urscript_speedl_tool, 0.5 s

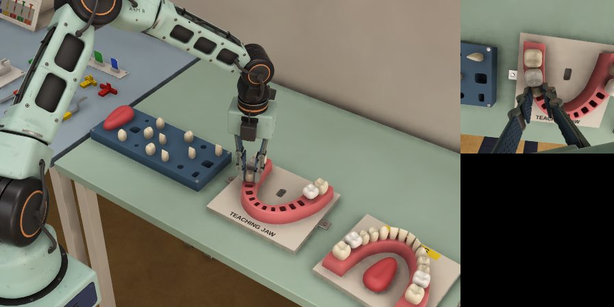R 54 933 1060, 0 100 0, 98 0 -22, 21. Base. Camera 1002, 1 64 77, 100 -1 0

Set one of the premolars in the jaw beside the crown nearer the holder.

speedl(in_tool([0.000, 0.000, 0.001, 0.00, 0.00, 0.00]), a=5)
rq_move(188)
set_base([0.000, 0.000, 0.000])
